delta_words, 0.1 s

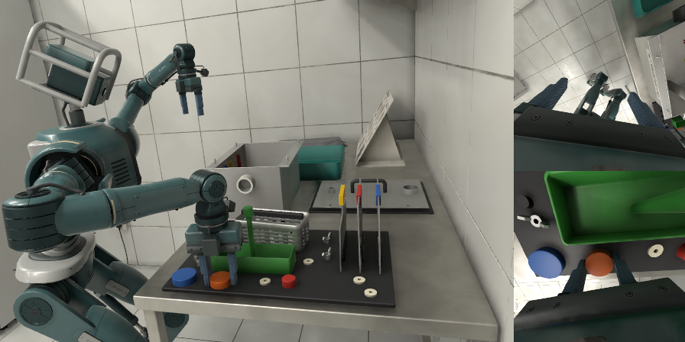R -124 441 745, 0 100 0, 99 0 -10, 46. L -253 162 1449, 0 100 0, 59 0 -81, 110. Base. Camera 464, -3 27 96, 99 10 0

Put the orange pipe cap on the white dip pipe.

R up 38 tipaway 0 close 10 L right 0 B500500500
